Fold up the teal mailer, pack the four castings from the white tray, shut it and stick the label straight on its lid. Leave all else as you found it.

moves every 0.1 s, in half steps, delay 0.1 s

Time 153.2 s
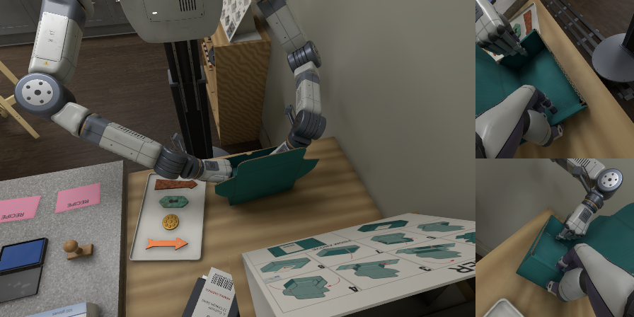C554 R493677355521598505595479524000t515536624i517554625m506546563r490543556l478542551e390602364 L542680370531595511589467531007t515466623i515433624m506456567r490458560l478459554e561626448

Rt503518493 Lt501483494i503521493r500499498l501500499
Lt502481493i503521492m500500499
Lt502480492i503521492l500499499
Lt502479492i504520492m500500499
Lt502477491i503520492m500500498l500500499
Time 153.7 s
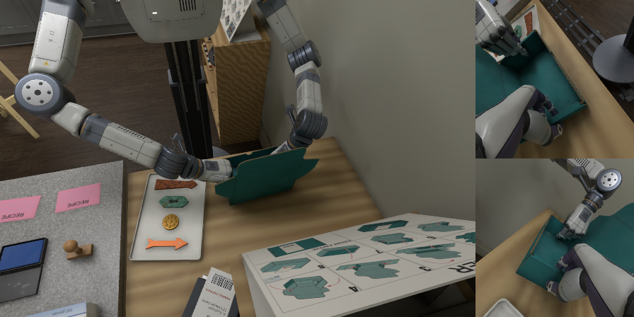C554 R493677355521598505595479524000t515536624i517554625m506546563r490543556l478542551e390602364 L543679370530595510590468531002t515465623i516440623m506455565r490457558l479459553e561626449

Lt502476490i503520492r499500499
L504504498t503474489i503519492
Lt503473488r500500499l500500499
Li503518492r500500499
L504504498499498503500t503473488m500501498l500499499
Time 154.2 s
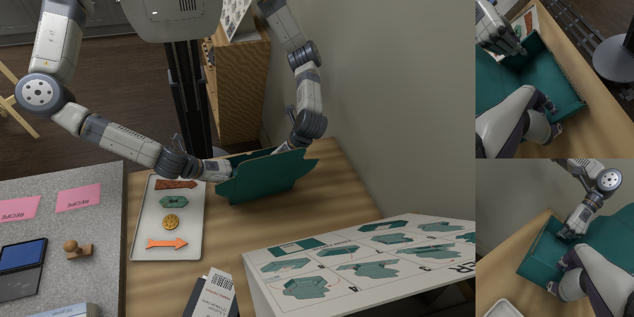C554 R493677355521598504595479524000t515536624i517554625m506546563r490543556l478542551e390602364 L543679370530595510589468531000t516464623i519445623m506454564r490457557l478459552e561626449

L504504500500500504500
L504502500499500507500
L504502500499500509500
L504502500498500510500
hold
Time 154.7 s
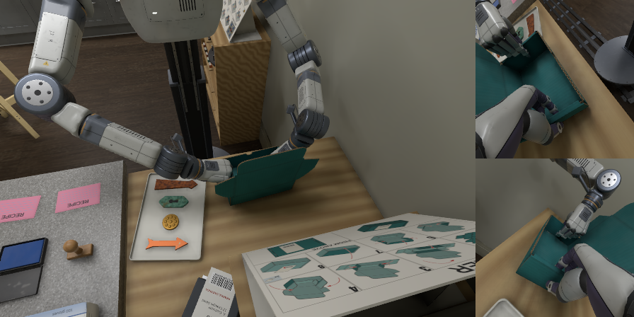C554 R493677355521598505595479524000t515536624i517554625m506546563r490543556l478542551e390602364 L543679369528596509590471532000t516464623i519445623m506454564r490457556l478458551e562626449

Rt503517494i503478489 Lt504472487m500501499
hold
L504502500
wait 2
L504502500500498500500t503481493i500512495m500501499
L502498499502498499500t501495499i500503499m500501500
L502492499503498497500t500502500i500499500m500500501
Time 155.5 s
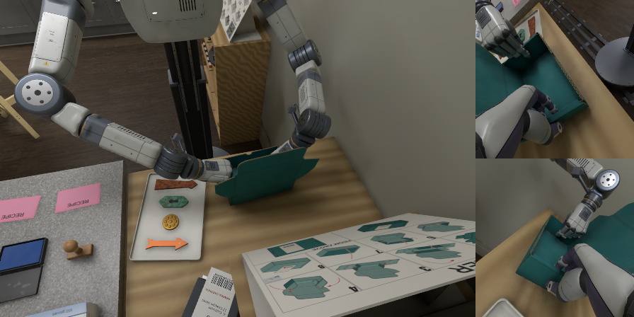C554 R493677355521598504595479524000t516536624i518554625m506546562r490543556l478542551e390602364 L543679370526596508591473532000t516464623i519445623m506453564r490457556l478458551e562626450

L502484499502500499500t500504500i501497500m501500500
L504478498498500510500t500509500i501493501m500500501r500500501l500500501
L508476499492500521500t499520500i499480501m500502504r500502503l501502503
L511482500488500533500t499516501i497481502m499504507r500504505l501503504
L509492501486500539500i497488501m500503506r500501505l500501503
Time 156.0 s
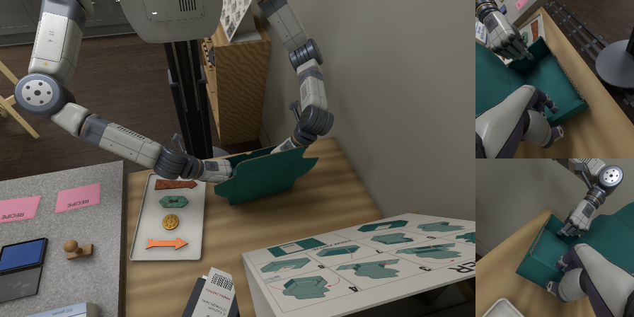C554 R493677355521598504595479524000t516536624i518554625m506546562r490543556l478542551e390602364 L543675370522597508592477532015t516474624i519435624m506453566r490457557l478458552e563625451

L509502501487500540500m500501504r500500503l500501502
L509506501486500539500i499500500m500501502r500500502l500500502
L509514501488500538500r500500502
L509520501488500533500i499499500m500501502r500500502l501500502
L504526500492500523500m500500502r500500502
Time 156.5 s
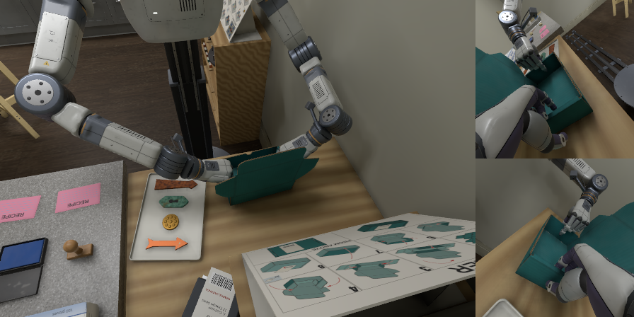C554 R493677355521598504595479524000t516536624i518554625m506546562r490543556l478542551e390602364 L544675370490599496594511533030t515484624i516423625m506456573r490460563l478461556e562626456

L503532501r500500502l501500502
L503536501r500500502
Rt504517495i503477489 L503538501l500500502
L505536502m500500504
Lm500501506
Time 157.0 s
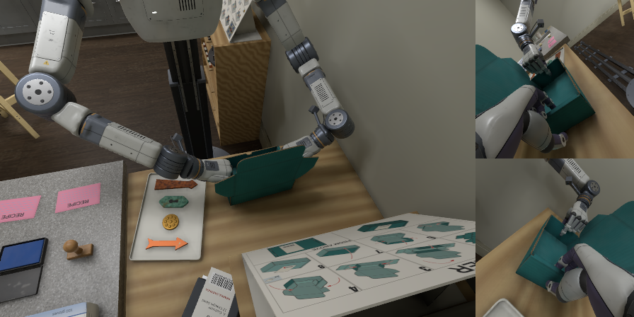C554 R493677355521598504595479524000t516536624i518554625m506546563r490543556l478542551e390602364 L543676369480597490592522532031t515485624i515422625m506455569r490459566l479461559e561628456

hold
Lm500502508
Lm500502509
R497514499501500502500t502508497i502488495 L505518502
R501508497t501500500i500499500 L506492504m500503510
R501504497500500500500t500498500i500502500 L505466502506498499500m500502509
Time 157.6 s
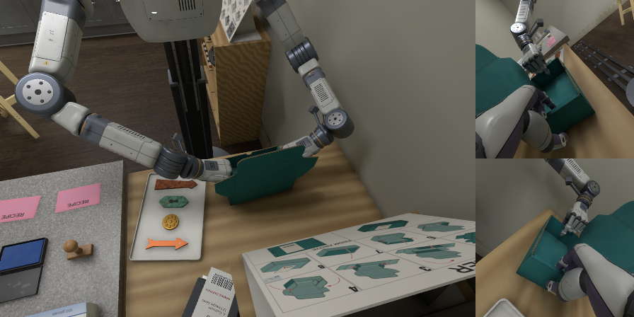C554 R493677355521598504595479524000t515536624i516555625m506546563r490543556l478542551e390602364 L543676369480598490592522532031t515485624i515422625m506455569r490459566l479461559e561628456

R501504497t500496500i499504500 L503442501m500502508
Rt500490500i499512500m500500502r500499502l500499501 L505432502502494499500m500501500
Rt500476499i499523499m500498508r500497503l501498505 L514438507500486500500m500500496
Rt500472500i499529500m500499507r500498506l500498503 L517458508501484502500m500499495
Rt500481500m500500509r500499504l501498506 Lm500499497
